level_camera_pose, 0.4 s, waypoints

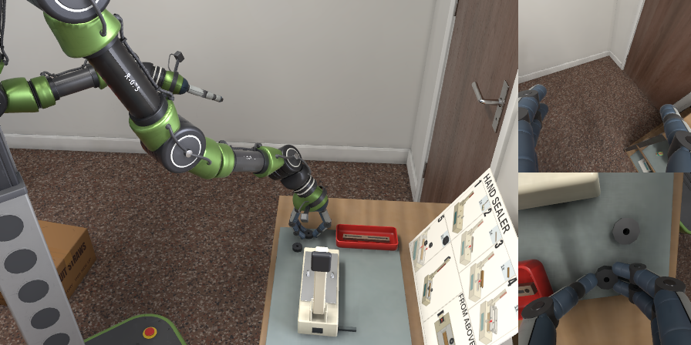R 103 979 1037, 0 100 0, -98 0 18, 16, tips 0 -17 145, 12 17 146, -12 16 147. L -197 710 1351, 52 57 63, 77 0 -63, 126, tips 0 75 145, 12 -74 147, -12 -74 147. Base. Camera 1010, -2 60 80, 100 3 0
R526745509500600500402500518016t500500500i500500500m500500500 L451677588552557563577500437126t500500500i500500500m500500500 B500500500

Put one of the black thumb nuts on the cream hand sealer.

R527727504500600500401500516002t500509497i500493497m500491497
